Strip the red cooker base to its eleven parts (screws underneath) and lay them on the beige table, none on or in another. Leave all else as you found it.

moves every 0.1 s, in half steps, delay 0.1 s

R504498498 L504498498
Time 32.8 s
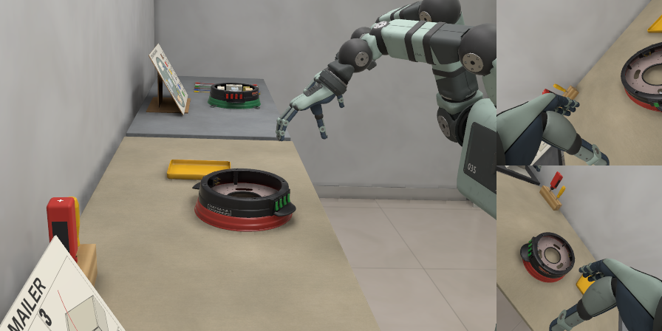C519 R554583620501600500401501484081t513490603i518589604m503590605r489590602e611514575 L532581535500600500599500515081t513510603i518411604m503411605r489410602e608526496

B503500497
B510500487
B519499475
B528498463
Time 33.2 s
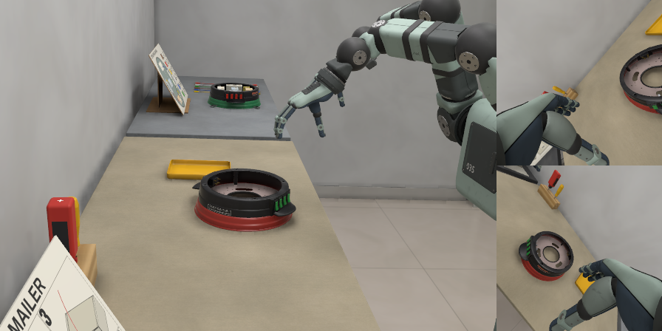C519 R555582622501600500401501487081t513490603i518589604m503590605r489590602e609514576 L530580538500600500599500513081t513510603i518411604m503411605r489410602e605526497

B536497453
B543496444
L500500500 B547496438
B550496434
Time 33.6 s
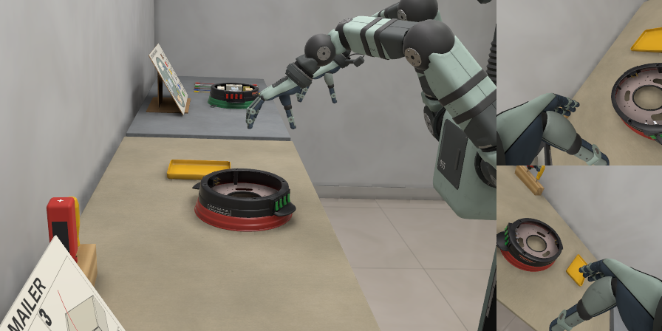C519 R550583640501600500400501504081t513490603i518589604m503590605r489590602e596514585 L511581562500600500600500495081t513510603i518411604m503411605r489410602e577526508

B552495432
B552495432
B550495434
B546495439
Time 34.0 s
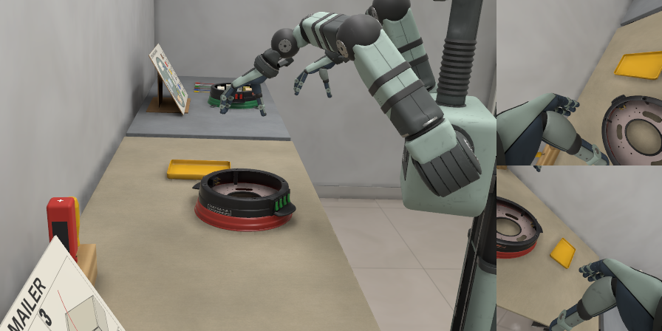C519 R551583659501600500403501523081t513490603i518589604m503590605r489590602e587514595 L497581589500600500597500477081t513510603i518411604m503411605r489410602e556526522

B540496447
B533498457
B525499467
B516499478
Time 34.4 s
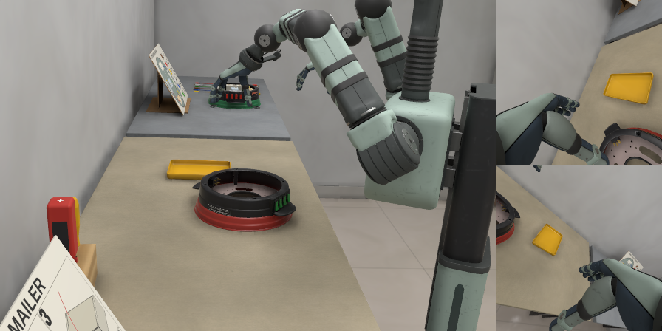C519 R554583676501600499408501538081t513490603i518589604m503590605r489590602e578514608 L489581616500600500592500461081t513510603i518411604m503411605r489410602e534526542

B507500491
hold
hold
hold
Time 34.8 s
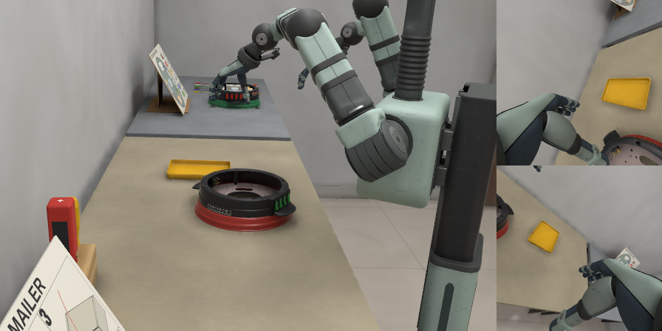C519 R554583677501600500408501540081t513490603i518589604m503590605r489590602e578514609 L489581618500600500592500460081t513510603i518411604m503411605r489410602e532526544

hold
hold
hold
hold
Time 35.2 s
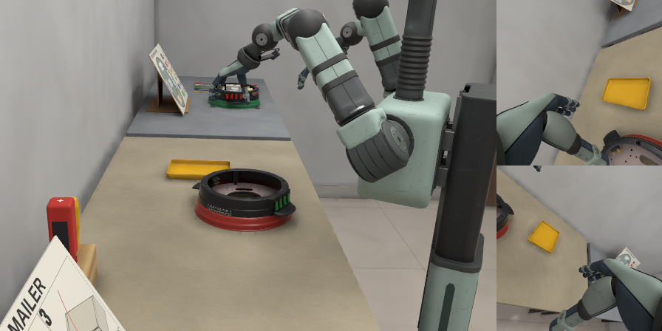C519 R554583677501600499408501540081t513490603i518589604m503590605r489590602e577514609 L489581618500600500592500460081t513510603i518411604m503411605r489410602e532526544

hold
hold
Re516492501 L501500497
Re530486499
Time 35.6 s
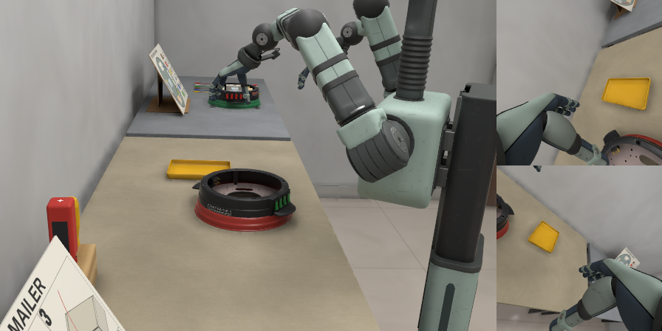C519 R554583677501600500408501540081t513490603i518589604m503590605r489590602e579513609 L489581618500600500592500460081t513510603i518411604m503411605r489410602e532526544

R497502488500496500500t500503501i500497501m500497500r500497500 L500498487500502500500t500497501i500503501m500503500r500503500
R485508467500490500500t500506501i500494501m500493500r500493500 L496498460501508502500t500494501i500506501m500507500r500507500
R471516443502482499500t500509501i500491501m500490500r500491500 L491498429504514503500t500491501i500509501m500510500r500510500
R459522422502474499500t500511500i500490500m500489500r500490500 L486496405504520503500t500494500i500510500m500511500r500511500
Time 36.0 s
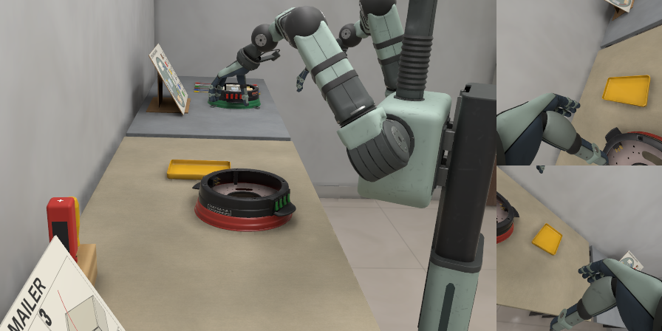C519 R552585673501600499406501535079t513494604i518584605m503585605r490585602e581512607 L489581613499600500590501456079t513506604i518416605m503415605r490415602e530524539

R454526413500470500500t500507500i500495500m500498500r500495500 L485496394504524503500t500495500i500504500m500505500r500505500
R454528413500468500500t500509501i500496501m500498500r500494500e506500471 L487496393504524505500t500495500i500504500m500504500r500504500
R455530415500468500500t500501500i500499500m500499500r500499500e526490475 L488498395504522505500t500495501m500501500
R455528415499468503500t500502500i500496500m500495500r500496500e529490482 L490496396504522503500t500484501i500509501m500505500
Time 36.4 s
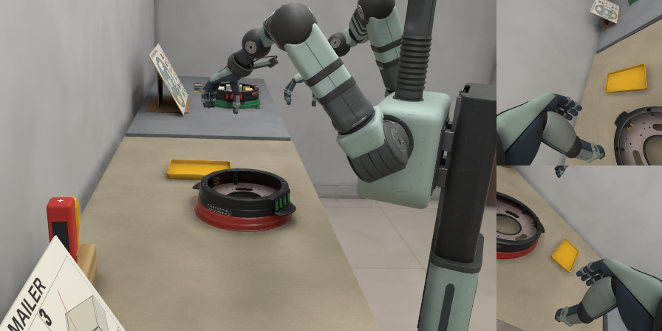C519 R541591654502600500401502512062t513504605i518577606m503579605r490577602e579513599 L485581590497600504581505441064t513499604i518423606m503423605r490422602e522522512

R455528415501468502500i500498499m500495500e523492489 L490496394504524503500t500499500i500501500m500501500
R453528414500468500500t500503500i500500499m500499500e512496492 L485496394504524503500t500491500i500505500m500503500
R453528414500470500500t501518499i500492500m500495500e500500496 L484498392502522504500t500506499i500497499m500499500
R453530416500470500500t500502500i500498500m500499500e500500504 L488498395502522504500
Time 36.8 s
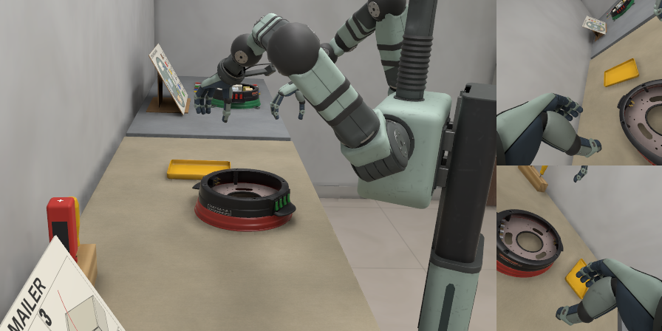C519 R530597635501600500401501487057t513506605i518575605m503575605r490574602e584512596 L482580567495600508569509428053t513492605i518428606m503426605r490423602e521529483

R453530416500468500500t500497500i500500501e501498517 L489498397504524503500
R455528415498468501500i500503500e498498528 L489498397504524503500i500498500e515578411
R453528416498468501500i500502500e489500534 L489496397502524504500e512582428
R454530418500468500500e480504538 L487496398502524504500e512580441
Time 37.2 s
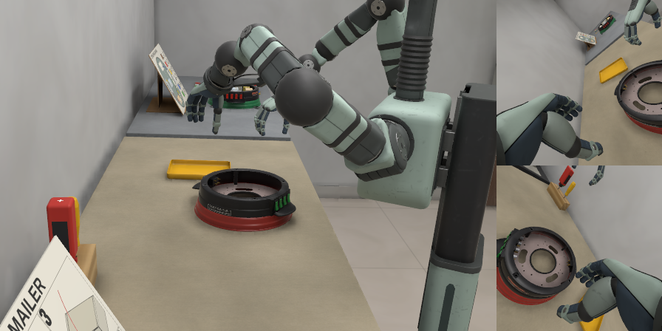C519 R519604616501600500407501464054t513506605i518573606m503574605r490574602e584511598 L478580544494599512555514417060t513497604i518425605m503425605r490423602e524544461

R454530418501468502500e471510541 L486498400504522503500e516566455
R455528415499468503500e463516538 L489498408502520504500e518548467
R455528415498468501500e452524529 L493496424502518504500
R456528417500468500500e444532518 L496496449501512502500
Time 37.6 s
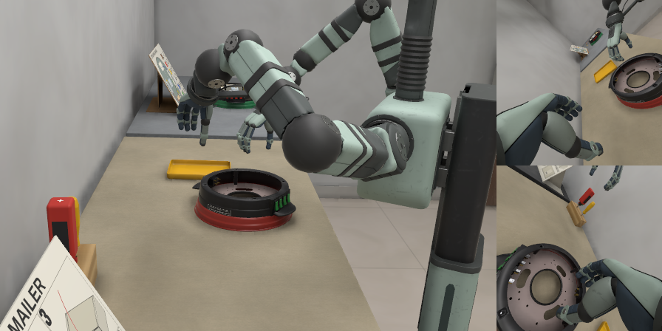C519 R508610597501600500418501442055t513505605i518573606m503574605r490574602e578513606 L475580522493598516540517410060t513497604i518424605m503425605r490423602e528559449

R454530418500468500500e440538509 L500498471498506501500
R453530416500470500500e438544501
R457528419501470502500e441546497
R462524425499472503500e444548498 L504498503500500500500
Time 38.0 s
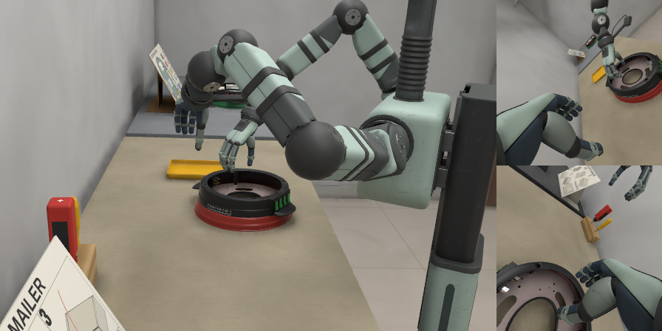C519 R496618576501600501437501423056t513505605i518573606m503574605r490574602e562524609 L474580517493598516536518408060t513497604i518424605m503425605r490423602e529562448

R468520438498476501500e453544498
R480512458498484501500e466534503 L503498501
R490506478499492503500e481522507
R498502492
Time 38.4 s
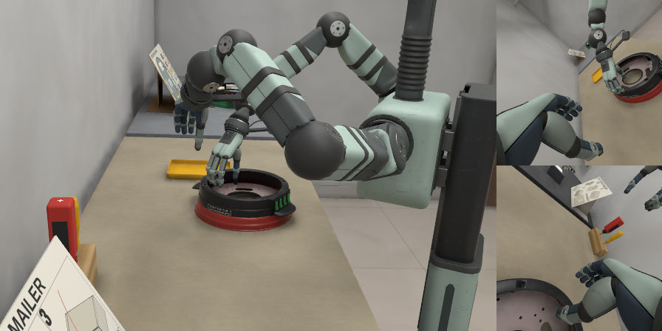C519 R491621567500600500447500415056t513505605i518573606m503574605r490574602e556530609 L474580517494598517536518408060t513497604i518424605m503425605r490423602e529561448

R503500501500500500500
hold
R503498501
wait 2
R505496502 L505496502
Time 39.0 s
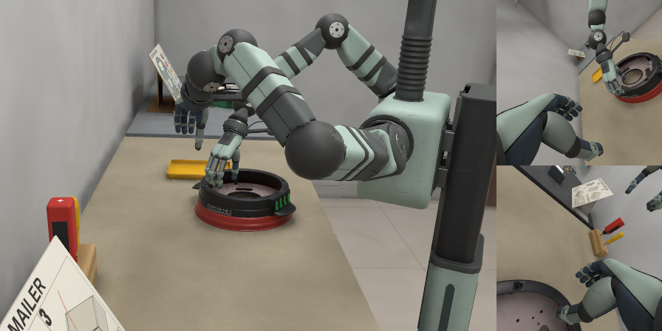C519 R490621566500600500447500415056t513505605i518573606m503574605r490574602e555531609 L474580517494598517536518408060t513497604i518424605m503425605r490423602e529562448

hold
L505498502
hold
hold
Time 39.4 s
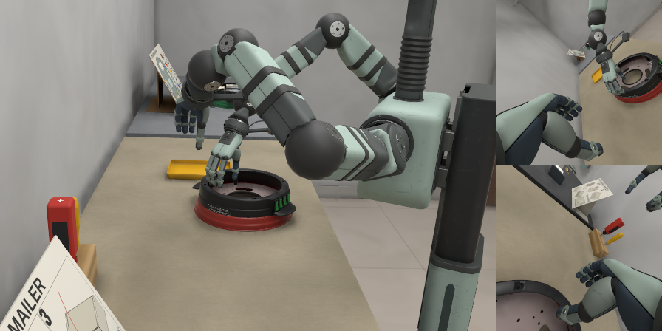C519 R491621566500600500447500415056t513505605i518573606m503574605r490574602e555531609 L474579517494598516536518408060t513497604i518424605m503425605r490423602e529561448

R506522504
R510544506500498500500
R509552505
R506550504e476532509
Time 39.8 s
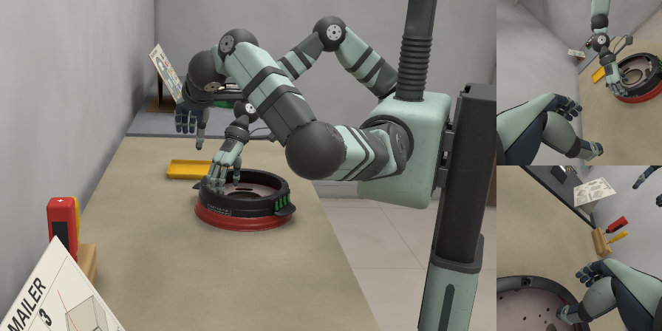C519 R491627567500600500448500415056t513505605i518573606m503574605r490574602e553533609 L474580517494598517536518408060t513497604i518424605m503425605r490423602e529562448

R504542503e478530515
R504530503e484524512
R503514501
hold
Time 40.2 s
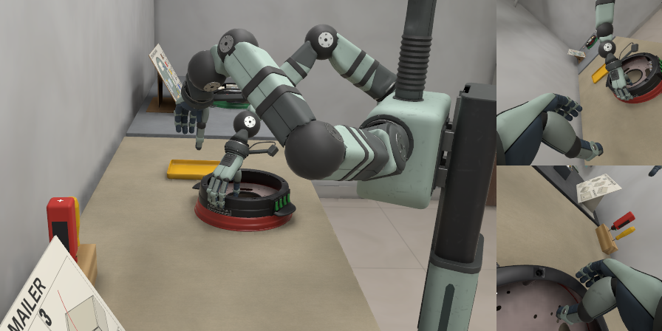C519 R492636567500600500448501415056t513505605i518573606m503574605r490574602e549539612 L474580517494598516536518408060t513497604i518424605m503425605r490423602e529561448

hold
Rt500501500i500499500m500498500r500498500
Rt500504500i500496500m500495500r500495500
hold
Ri500496500m500495500r500495500
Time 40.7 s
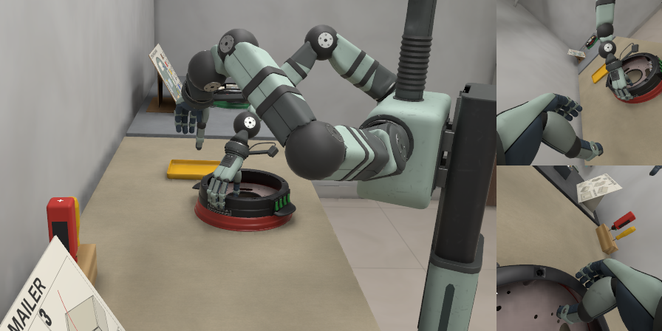C519 R492636567500600500448501415051t513507605i518571606m503571605r490571602e549539612 L474580517494598517536518408060t513497604i518424605m503425605r490423602e529562448

Rt500503500i500495500m500495500r500495500
Rt500504500m500495500r500495500
Ri500495500m500495500r500495500
Rt500504500i500495500m500495500r500495500
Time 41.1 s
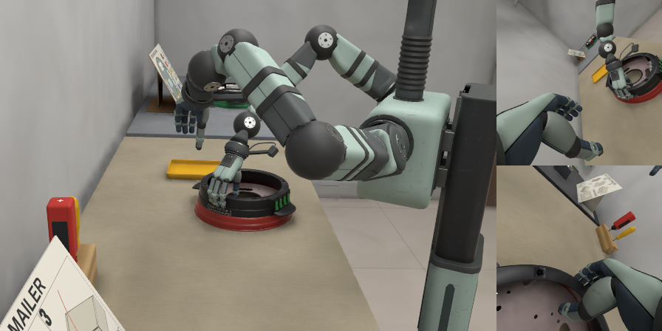C519 R492636567500600500448501415042t513511605i518566606m503565605r490566602e549539612 L474580517494598517536518408060t513497604i518424605m503425605r490423602e529562448

Rt500504500i500494500m500495500r500495500
Rt500504500i500494500m500495500r500495500
Rt500505500i500494500m500495500r500495500
Rt500505500i500494500m500495500r500495500
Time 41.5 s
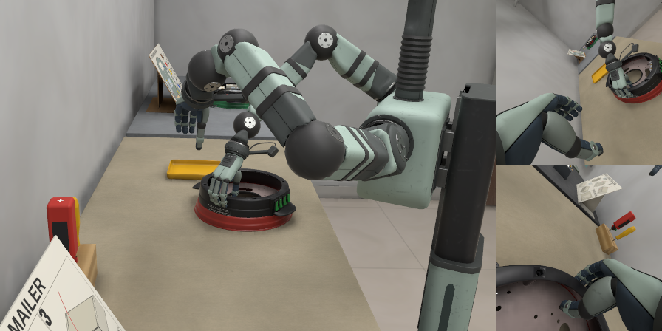C519 R492636567500600500448501415032t513515605i518560606m504559605r490560602e549539612 L474580517494598516536518408060t513497604i518424605m503425605r490423602e529562448

Rt500505500i500494500m500499500r500495500
Rt500506500i500494500m500501500r500500499
Rt499506500i500500499r500501500
Rt499506500
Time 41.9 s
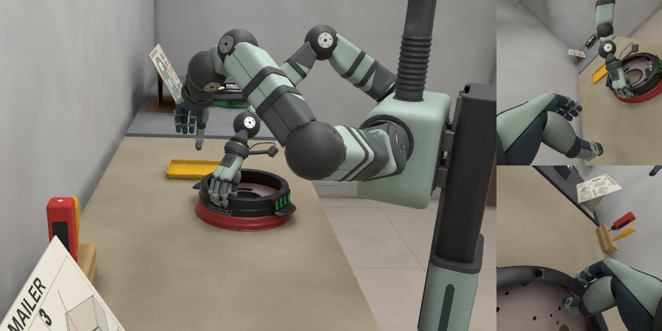C519 R492636567500600500448500415023t513521605i518555606m503558606r490557602e549539612 L474580517494598517536518408060t513497604i518424605m503425605r490423602e529562448

Rt500505499i500500499
Rt500506500
Rt500505499i500501500
Rt500504500
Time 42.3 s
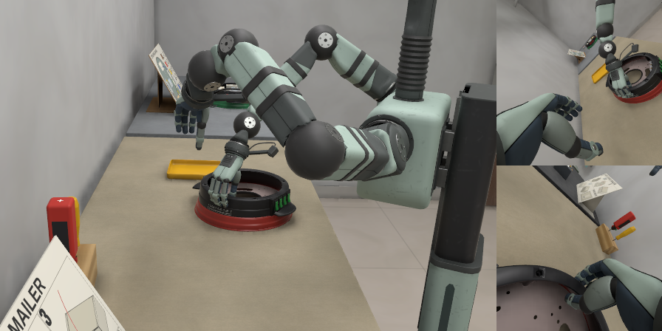C519 R492636567500600500448501415017t513528605i518557605m503559606r490558603e549539612 L474580517494598516536518408060t513497604i518424605m503425605r490423602e529561448

Rt500504500
hold
Rt500504500
Rt500501500m500499500r500499500
Rt501512495i500493498m500495498r500497499
Rt503524488i499486496m500491497r500495499
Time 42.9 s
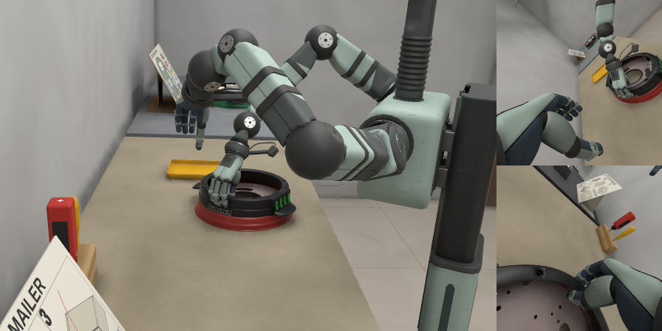C519 R492636567500600500448501415013t513533605i518557605m503559606r489558603e549539612 L474580517494598516536518408060t513497604i518424605m503425605r490423602e529562448

Rt504531482i499481494m500489496r500494498
Rt504528484i499482494
Rt504526485r501494498
Rm501490496
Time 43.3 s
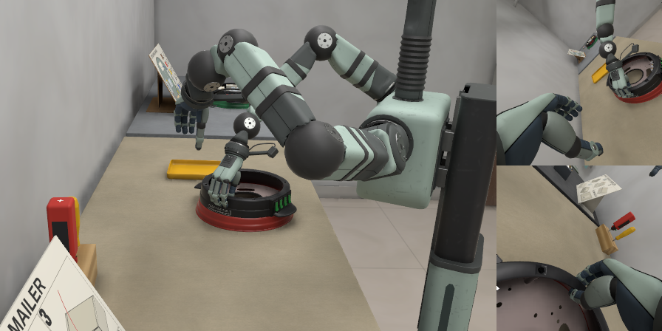C519 R492636567500600500448500414007t513537602i517556605m503557605r489557602e549539612 L474580517494598516536518408060t513497604i518424605m503425605r490423602e529562448

Ri500482493
hold
hold
R503494501t501524486m500491497
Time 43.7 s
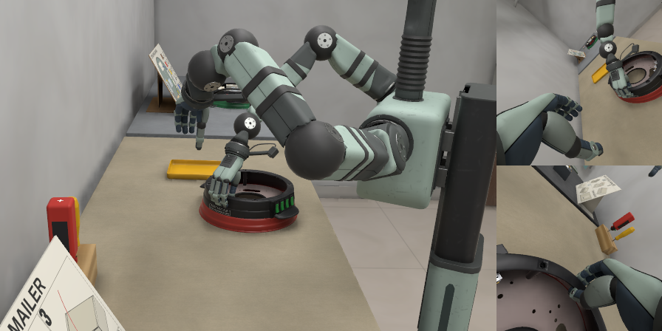C519 R492636567499600499448499415006t515537602i517556605m504556604r490555601e549539612 L474580517494598516536518408060t513497604i518424605m503425605r490423602e529562448

hold
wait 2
R506468504500500500500
R508442507
R509420509498500501500
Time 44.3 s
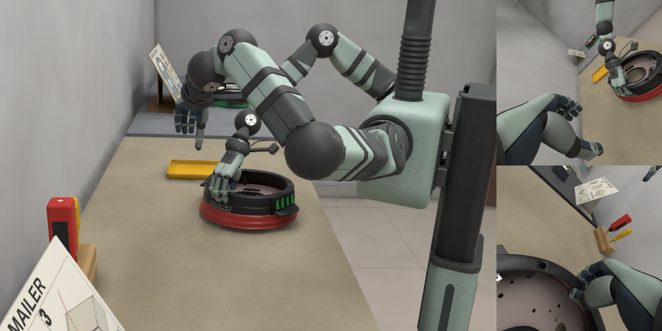C519 R492632567499600498448498415008t514536603i517556605m503556604r490555601e550538613 L474580517494598517536518408060t513497604i518424605m503425605r490423602e529562448

R509410509496500502500
R510408511495500503500
R510410515492498506500t500526485m500492497r500498500
R510412526485498510500
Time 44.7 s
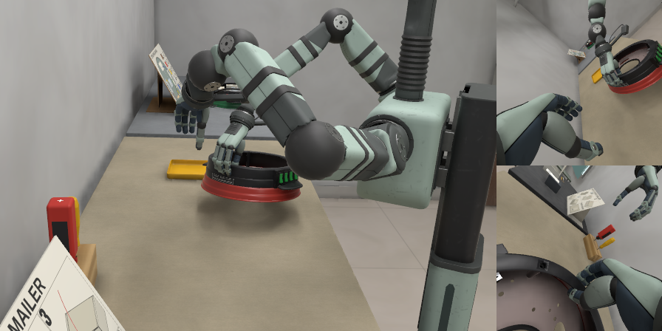C519 R493613569495600492448491415008t514535603i517556604m503556604r490555601e559528617 L474580517494598517536518408060t513497604i518424605m503425605r490423602e529562448

R511416532477498513500 L504498505500502500500
R513426536473496513500 L504496522509510500500
R511434537472496516500t501525486m501492497r500496499 L503496539516518501500
R510442535472496516500 L504496545521522501500
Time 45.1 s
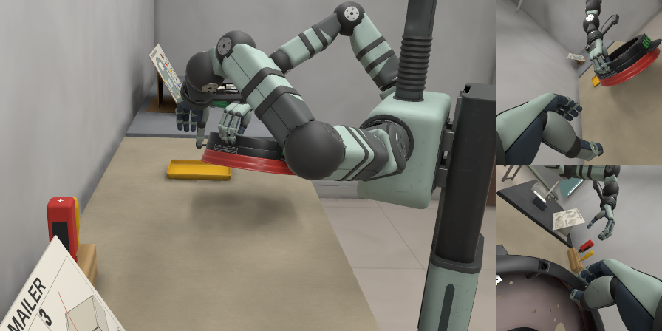C519 R494596576484595473452469418007t513536602i517555604m503556604r490555602e568524630 L475579520495598521531522408060t513497604i518424605m503425605r490423602e529562448

R509446533472496516500 L504496547522522500500
R510452531472496516500 L504496547522524500500
R510458531471498514500 L503496549522524500500
R510464531471498514500 L503496549522524500500
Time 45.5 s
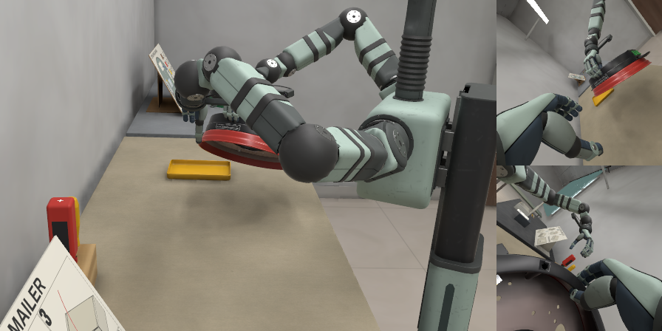C519 R495585582473583452460445427006t513537602i517555604m504556604r489555602e574529645 L475579531500593537514537408060t513497604i518424605m503425605r490424602e527563449

R512470530472496516500t501523488r501495499 L503496549522522500500
R511474528470496516500 L503496549522522500500
R511476528469498515500 L505496548522524500500
R509478529469498515500 L503496549522524500500
